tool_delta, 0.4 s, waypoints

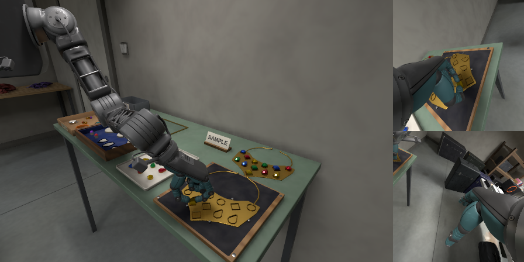R -477 191 393, 0 100 0, 44 0 -90, 96, tips 15 -12 123, 21 106 124, 4 106 125, -13 107 122. L -14 360 394, -1 100 1, -100 -1 -7, 5, tips 18 -32 107, 19 -59 108, 6 -44 63, -10 -43 56. Base. Camera 394, -1 39 92, 100 2 0

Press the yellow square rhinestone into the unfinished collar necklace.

R500500500500500500500 L524495502500501506495t500492496i501508495m500500501r500500500 B500500500
